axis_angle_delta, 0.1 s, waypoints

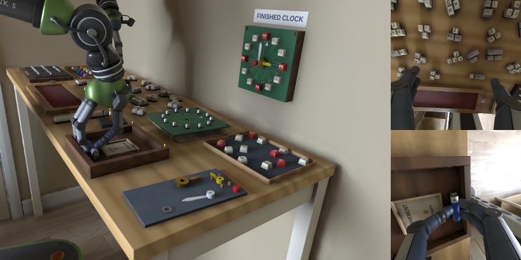R 294 -215 852, -34 -8 -94, -90 -27 34, 8, tips 0 -13 144, 12 12 146, -12 12 146. L 384 262 959, 0 0 -100, 26 -97 0, 126, tips 0 75 145, 12 -74 147, -12 -74 147. Base. Camera 285 -836 1129, 33 87 -37, 94 -33 6

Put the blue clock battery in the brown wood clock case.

right position: -0.1 0.0 -0.4; gripper: 0.0; thumb: 0.0 1.0 -0.4; index: 0.0 -1.0 -0.4; middle: 0.0 -0.8 -0.3
left position: 0.0 0.0 0.0; rotation: -0.31 -0.77 -0.56 0.4
base: 0.0 0.0 0.0
